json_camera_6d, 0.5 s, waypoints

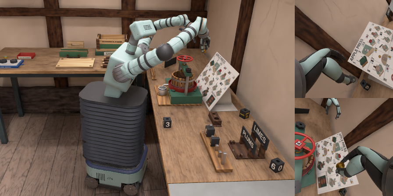R 354 -297 1732, -2 89 46, 70 -31 64, 9, tips 13 24 104, 13 52 106, 5 38 53. L 386 -422 2064, 28 91 31, -85 8 53, 56, tips 13 -5 104, 18 -73 105, 4 -73 105. Base. Camera 1689, 3 -88 -47
{"right": {"position": [0.354, -0.297, 1.732], "rotation": [-0.717, -0.334, 0.612, 0.697, -0.315, 0.645], "gripper": 0.009, "thumb": [0.013, 0.024, 0.104], "index": [0.013, 0.052, 0.106], "middle": [0.005, 0.038, 0.053]}, "left": {"position": [0.386, -0.422, 2.064], "rotation": [-0.455, 0.404, -0.794, -0.847, 0.079, 0.526], "gripper": 0.056, "thumb": [0.013, -0.005, 0.104], "index": [0.018, -0.073, 0.105], "middle": [0.004, -0.073, 0.105]}, "base": [0.000, 0.000, 0.000]}

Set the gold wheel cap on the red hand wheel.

{"right": {"position": [0.270, -0.321, 1.816], "rotation": [-0.877, -0.246, 0.412, 0.479, -0.393, 0.785], "gripper": 0.000, "thumb": [0.013, 0.034, 0.101], "index": [0.014, 0.041, 0.102], "middle": [0.005, 0.038, 0.053]}, "left": {"position": [0.386, -0.422, 2.064], "rotation": [-0.455, 0.404, -0.794, -0.847, 0.080, 0.526], "gripper": 0.056, "thumb": [0.013, -0.005, 0.104], "index": [0.018, -0.074, 0.105], "middle": [0.004, -0.073, 0.105]}, "base": [0.000, 0.000, 0.000]}
